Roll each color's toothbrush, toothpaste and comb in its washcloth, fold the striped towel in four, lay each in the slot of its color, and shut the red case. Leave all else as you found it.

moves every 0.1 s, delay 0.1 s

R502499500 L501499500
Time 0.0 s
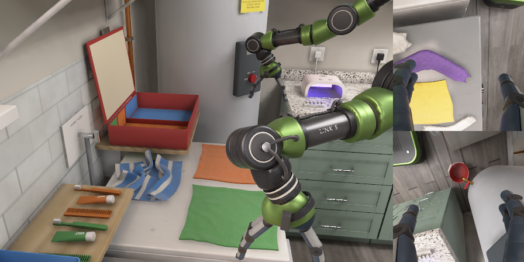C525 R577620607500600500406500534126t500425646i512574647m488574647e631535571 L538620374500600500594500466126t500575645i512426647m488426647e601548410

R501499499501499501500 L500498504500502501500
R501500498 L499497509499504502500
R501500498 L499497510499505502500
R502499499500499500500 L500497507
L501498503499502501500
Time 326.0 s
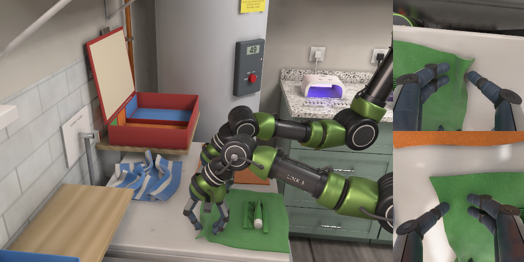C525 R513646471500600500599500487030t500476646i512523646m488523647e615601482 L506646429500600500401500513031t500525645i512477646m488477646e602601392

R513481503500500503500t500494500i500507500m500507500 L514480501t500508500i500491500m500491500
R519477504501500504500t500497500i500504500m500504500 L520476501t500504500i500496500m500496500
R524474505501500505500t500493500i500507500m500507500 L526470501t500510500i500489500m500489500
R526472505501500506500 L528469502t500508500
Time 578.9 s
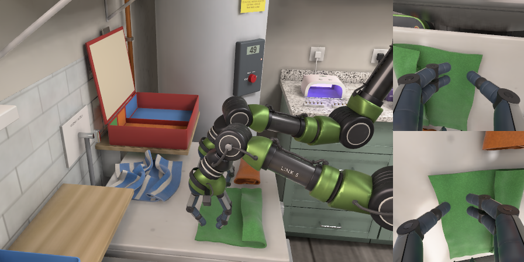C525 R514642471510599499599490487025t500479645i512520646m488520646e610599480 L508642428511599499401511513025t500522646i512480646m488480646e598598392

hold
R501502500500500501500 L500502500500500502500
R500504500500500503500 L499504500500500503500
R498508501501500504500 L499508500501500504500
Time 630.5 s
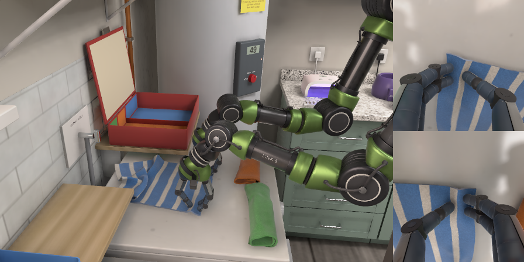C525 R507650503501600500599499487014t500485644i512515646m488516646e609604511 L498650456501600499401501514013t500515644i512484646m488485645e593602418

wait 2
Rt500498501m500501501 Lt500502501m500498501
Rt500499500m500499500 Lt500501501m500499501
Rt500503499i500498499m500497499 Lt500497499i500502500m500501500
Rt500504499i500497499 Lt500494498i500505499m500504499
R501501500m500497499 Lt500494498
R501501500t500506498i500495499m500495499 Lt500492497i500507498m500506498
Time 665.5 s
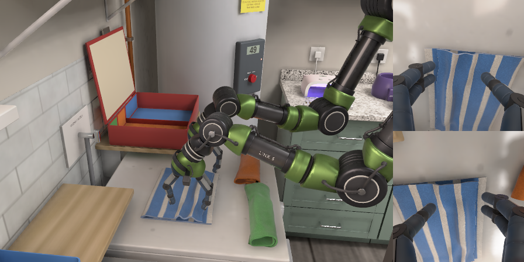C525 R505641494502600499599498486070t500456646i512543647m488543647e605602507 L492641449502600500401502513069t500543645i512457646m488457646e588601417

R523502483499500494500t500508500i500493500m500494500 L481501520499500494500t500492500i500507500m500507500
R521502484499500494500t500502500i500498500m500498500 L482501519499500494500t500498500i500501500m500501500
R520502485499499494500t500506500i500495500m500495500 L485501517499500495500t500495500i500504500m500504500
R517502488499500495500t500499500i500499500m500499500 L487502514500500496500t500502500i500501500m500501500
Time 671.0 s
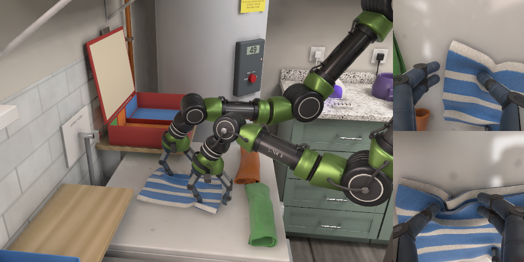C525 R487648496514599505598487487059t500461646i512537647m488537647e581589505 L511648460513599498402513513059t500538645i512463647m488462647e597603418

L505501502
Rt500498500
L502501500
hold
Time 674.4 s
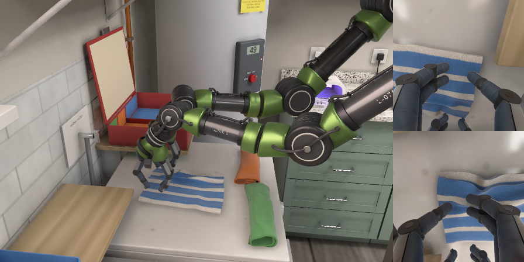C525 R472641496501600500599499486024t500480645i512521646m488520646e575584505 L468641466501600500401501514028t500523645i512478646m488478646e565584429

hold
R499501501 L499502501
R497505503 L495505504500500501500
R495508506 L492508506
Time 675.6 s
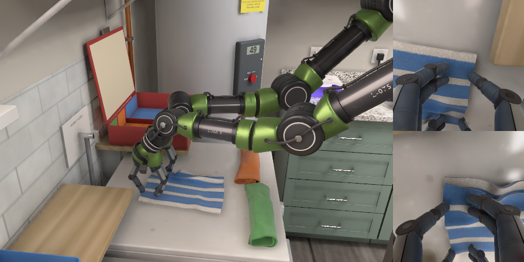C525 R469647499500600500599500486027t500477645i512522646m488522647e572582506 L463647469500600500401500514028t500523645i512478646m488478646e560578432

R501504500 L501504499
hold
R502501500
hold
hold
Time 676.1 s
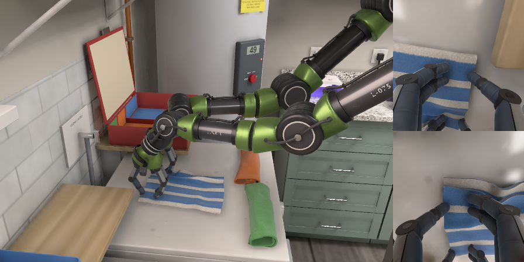C525 R469649499500600500599500486027t500477645i512522646m488522647e572582506 L463649469500600500401500514028t500523645i512478646m488478646e560578432

Lt500501501
Rm500501500 L502500500
R501501500t500499501 L502501500i500501501m500500501
hold
R501501500 L501501500
Ri500501500
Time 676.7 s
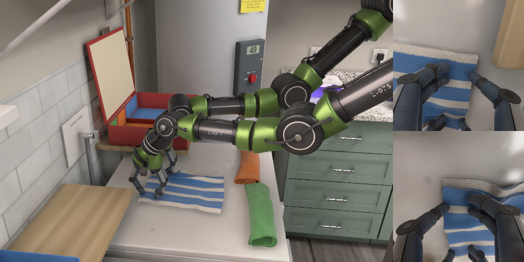C525 R469649499500600500599500486028t500477646i512521646m488522646e572581506 L464649469500600500401500514028t500523646i512478647m488479647e560578432

R501501500i500501501 L501502500m500499500
Rt500501499 Lt500498500i500502500m500501500
R502502499t500505499i500498500m500498500 L502502499
R503502499t500508498i500495499m500495499 L503502499
R504501499t500512496i500491497m500491497 L504502499t500495498i500505499m500504499
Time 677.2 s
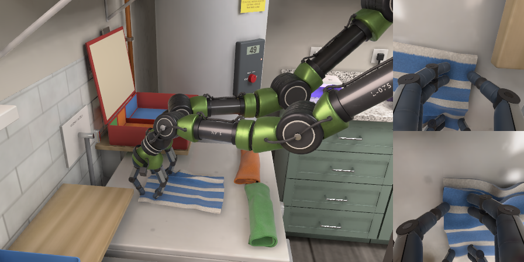C525 R469649499500600500599500486024t500480645i512521646m488521646e572581506 L463649469499600500401499514026t500522646i512480647m488479647e559578432

R504501500t500514495i500489497m500489497 L505502499t500490497i500508498m500507498
R503501500t500511496i500490497m500490497 Lt500486495i500511497m500510497
R503501500t500507497i500493498m500492498 L504501499t500487495i500510496m500510497
R504501499t500504499i500495499 L504501499t500490496i500509497m500509497
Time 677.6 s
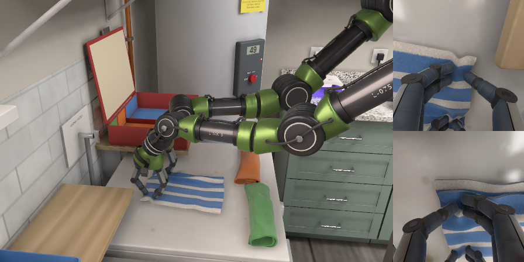C525 R470649499500600500599500486001t500493641i512510643m488511644e573582506 L464649469500600500401500514007t500511642i512488645m488486645e561579432

R504501499t500504499m500495499 L504501499t500493498m500507498
R504501499i500496499m500495499 L504501499i500506498m500506498
R504501499t500506498i500496499m500494499 L504501499t500494498i500506498m500506499
R504501499i500495499 L505502499t500493498i500507498
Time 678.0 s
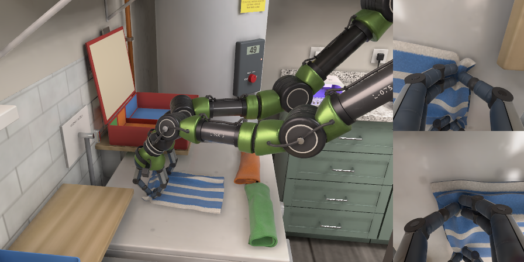C525 R470650499500600500599500486000t500493641i512508643m488510644e574583506 L465650469499600500401499514000t500508641i512491644m488491643e562580431

R504502499t500507498m500494498 L505502499m500506498
R505502500i500495499m500493498 L505502499t500492497i500507498m500506498
R505502500t500508497 Li500507498m500507498
R505502500i500495498 L505503499
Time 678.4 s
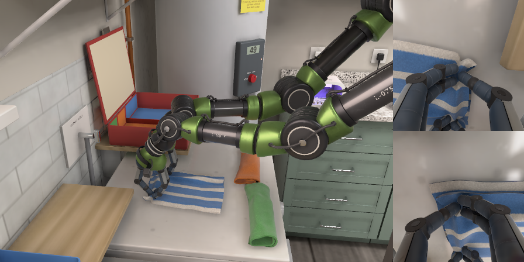C525 R471650499500600500599500486000t500493642i512507644m488509644e575584506 L466650469499600500401499514000t500508642i512492644m488492644e562581431

Ri500495498m500492497 Lt500491496i500508497
R504503499
hold
L503502499
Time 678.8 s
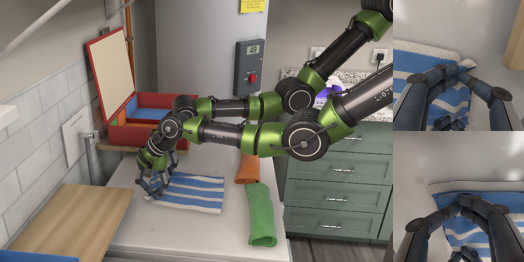C525 R472650499500600500599500486000t500493642i512506644m488509644e575585506 L467650469499600500401499514000t500508642i512492645m488492644e563582431

L503503499
hold
R502502500
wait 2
R503500500 L503500499
R504497500501500500500 L504497499499499500500
R505494499501500501500 L505495499
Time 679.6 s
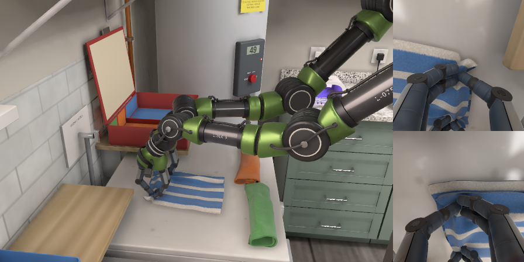C525 R472649499500600500599500486000t500493642i512506644m488509644e576585506 L467649469499600500401499514000t500508642i512492645m488492644e563582431

R504492499 L505493499500499501500m500507497
R505491499500500502500t500508496 L505490499500500502500t500494498i500505498
R505490499500500502500i500495498 L505489499
R505489499500500503500 L506489499500500502500m500505498
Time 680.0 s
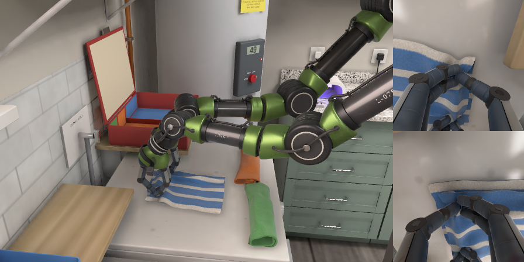C525 R473647498498600501599502486000t500494642i512506644m488509645e578587506 L468647468498600500401498513000t500503641i512495643m488495644e566585430

R505489499501500503500 L506489499501500503500t500494498i500506498m500506498
R506489499501500503500 L506489499501500503500
R507489499501500504500 L507489499501500504500
R507488498500500504500 L507488499500500504500t500494497i500507498m500506498
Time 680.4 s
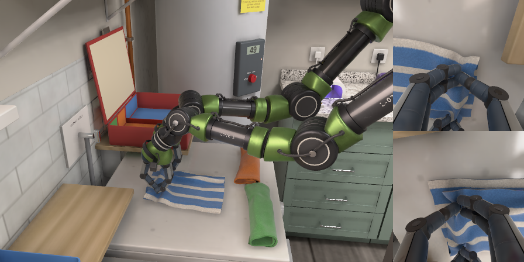C525 R475643498495600501599505486000t500494642i512506644m488509644e582590506 L470644468495600500401495513000t500503641i512496644m488495644e570588429

R508489498500500504500 L508489498500500504500
R505491499 L505491499500500503500t500504504i500500502m500500502
Li500500502m500500502
R501498500 Lt500502503
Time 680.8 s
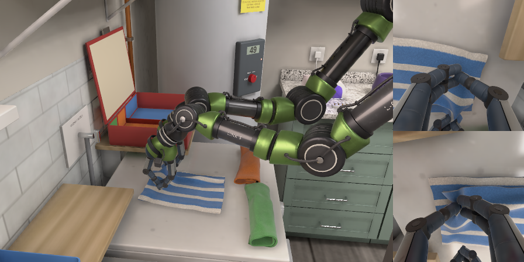C525 R477640498490600501599510486000t500494642i512506644m488509644e585592506 L472640468490600501401490513000t500505643i512496646m488495645e573590428

Lt500498499i500503499m500503499
Lt500491495i500509496m500508496
Lt500494497i500506497m500506498
Lt500499500i500502500m500501500
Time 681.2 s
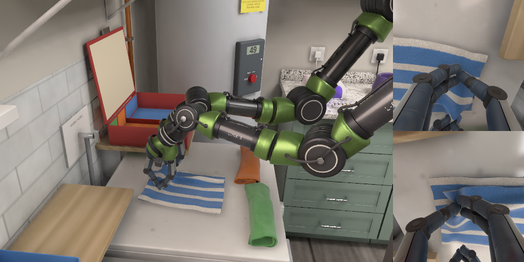C525 R477640498491600501599509486000t500494642i512506644m488509644e585592506 L471640468490600501401490513000t500504644i512497646m488497646e573590428

Lt500500501i500501500
R499501501501500499500 L502499499i500501500
R496504502502500498500 L503499499500500499500t500502500i500498500m500498500
R493507503503500497500 L504499499t500508500i500492500m500492500
R493508503503500496500 L505500498500500498500t500509501i500491500m500491500
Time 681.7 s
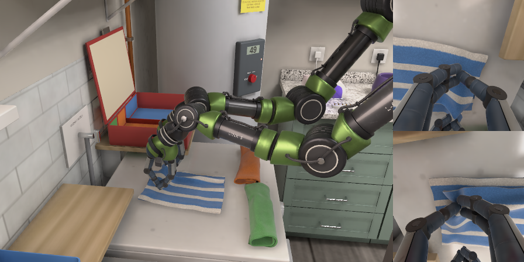C525 R476641498492600503599508486000t500494642i512506644m488509644e583591506 L472640468491600501401491513000t500506645i512496647m488495646e573590428

R494508503502500497500 L506500498i500492500
R495507503501500497500 L506499498500500498500t500505500i500494500m500494500
R496508503501500497500 L506499498t500506500i500493500m500494500
R497507502 L507499498500500498500i500495500
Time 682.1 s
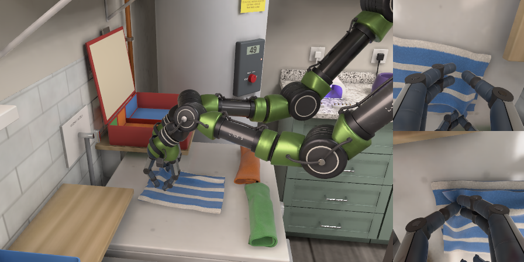C525 R473644499497600505599504487000t500494642i512506644m488509644e578587506 L473640467493600501401493513012t500515645i512486646m488486646e574591427

R499508502500500498500 L508500498t500506500i500494500m500494500
R499507501500500498500 L508499498500500498500
R499507501 L508499498500501498500t500505500i500495500m500495500
R499505501500500499500 L508499498500501498500
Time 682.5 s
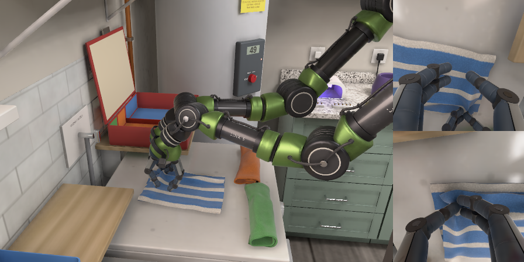C525 R472647500500600505599501487000t500494642i512506644m488509644e576585506 L476640466495600501401495513024t500521645i512480646m488480646e575592427

R500503501 L508499498500500498500t500505500i500495500m500495500
R500501500 L508499498500500498500t500503500
Rt500506498i500497499m500494498 L508499498500500498500t500505500i500495500m500495500
Rt500504499i500498500m500496499 L508499498499500498500
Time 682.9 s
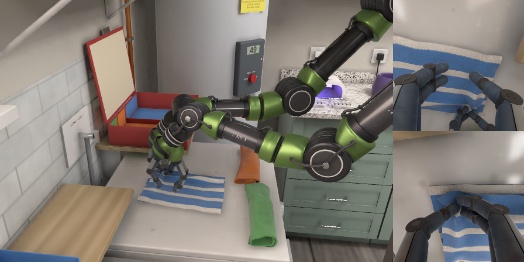C525 R472649500500600505599500487000t500494642i512506644m488509645e575584506 L478640466497600501401497514034t500526645i512475646m488475646e576593426

Rt500503499i500499500 L508499498499500498500t500505500i500495500m500495500
R500500500t500498501i500502501m500499500 L508500498t500503500
Rt500491503i500508502m500505501 L508500498500500499500t500504500i500495500m500495500
R499499501t500489503i500509502m500507501 L508500498
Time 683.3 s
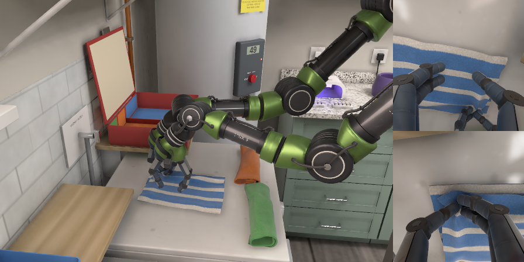C525 R471649500500600505599500487000t500493643i512507645m488510645e575584506 L481640465499600500401499514044t500531645i512470647m488470646e577593426

R498499501t500487503i500511502m500510502 L507499498t500505500i500495500m500495500
R497499501t500489501i500508501m500510501 L507499498
R497499500t500489501i500509501m500511501 L507499498t500504500i500496500m500496500
R498499500t500492500i500508500m500509501 L508499499t500503500
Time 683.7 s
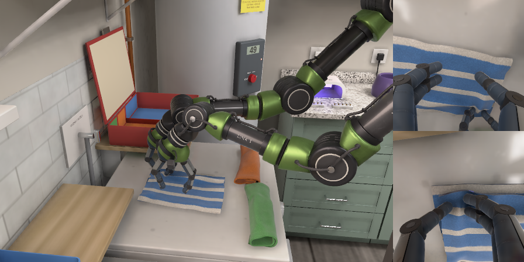C525 R470649500500600505599501487022t500479646i512518646m488518646e573583506 L483640464500600500401500514054t500536645i512465646m488465646e579595425

R498500500t500493500i500508500m500509501 L507499499t500503500i500497500m500497500
Rt500495500i500507500 L507499498
R500500500t500496500i500506500m500506500 L506499498
R501499500t500500499i500503500m500502500 L506500498
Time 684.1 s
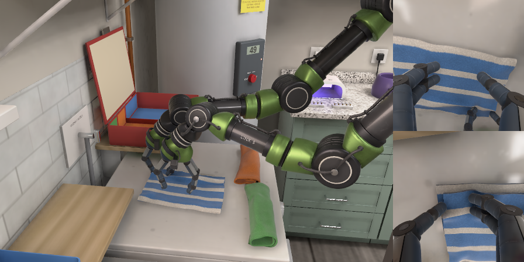C525 R469649500500600505599501487038t500471646i512526646m488526647e572582506 L485640464500600500401500514059t500539645i512462646m488462646e581596424

Rt500506499i500496500m500496500 L505500499
Rt500511498i500492499m500491499 L504499499
R501497499t500512497i500490498m500489498 L504499499
R502495499t500506499i500494499m500493499
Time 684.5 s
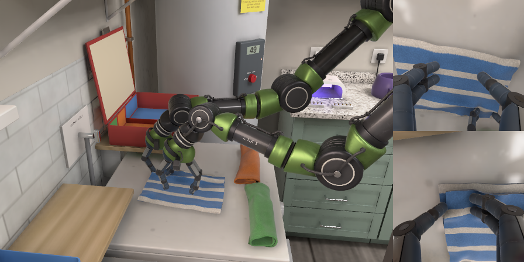C525 R469648500500600505599500487027t500478644i512522646m488522646e572582506 L487640463500600500401500514060t500539645i512462646m488462646e582596424

R503491498499500500500t500501500i500498500m500498500
R506488498t500495502i500504501m500505501 L502499500
R507486498t500489502i500510501m500511501
R509487498499500500500t500487502i500512501m500512501
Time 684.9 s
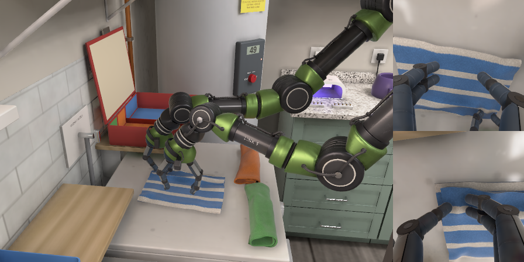C525 R470646500500600505599500487024t500479644i512520646m488520646e574583506 L487640463500600500401500514060t500539645i512462646m488462646e582597424

R509489497t500492501i500508501m500508501
R511492496499500500500t500494500i500507500m500506500 L501499499
R513493496499500500500t500495500i500505500m500505500
R516494495i500504500
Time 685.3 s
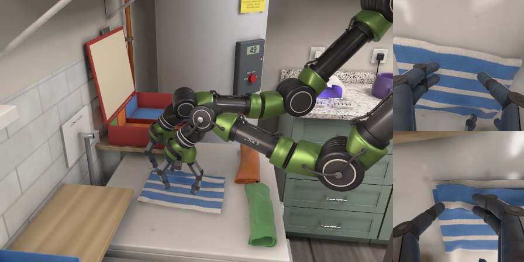C525 R473642499500600503599500487046t500468646i512531646m488531647e577586506 L487640463500600500401500514060t500539645i512462646m488462646e582597424

R519495495499500500500t500496500i500504500m500504500
R522496494498500500500
R525497494t500497500i500503500m500503500
R527497493
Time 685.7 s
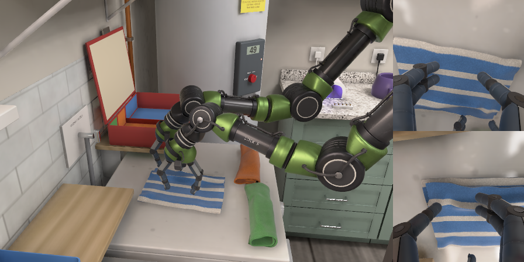C525 R480641497500600502599500487055t500464646i512535646m488535647e584591506 L487640463500600500401500514060t500539645i512462646m488462646e582597424

R529497492499500500500t500498500i500503500m500503500
R531498491m500502500
R527499493499500500500
R517499496
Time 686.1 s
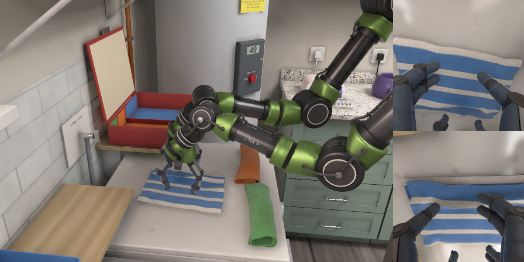C525 R490640494499600501599501487059t500462646i512538646m488537647e593597506 L487640463500600500401500514060t500539645i512462646m488462646e582597424

hold
hold
hold
hold
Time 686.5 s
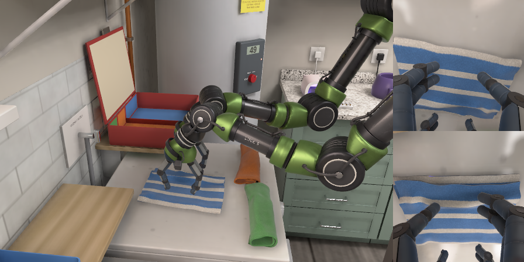C525 R492640493500600500599500487059t500461646i512538646m488538647e594597506 L487640463500600500401500514060t500539645i512462646m488462646e582597424

R501506502500502500500 L500506499500501500500
R500512504500503500500 L499512499500503499500
R500516505500504499500 L499516498500504499500
R500514504 L498513499
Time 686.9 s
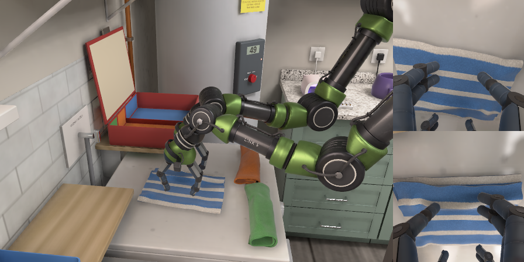C525 R492643494500600500599500484059t500461646i512538646m488538647e594597506 L487643463501600500401501516060t500539645i512462646m488462646e582596423

R500511502500502500500 L499511499
R501509501 L500508500
R502507500 L502506500
R502505500 L502505500
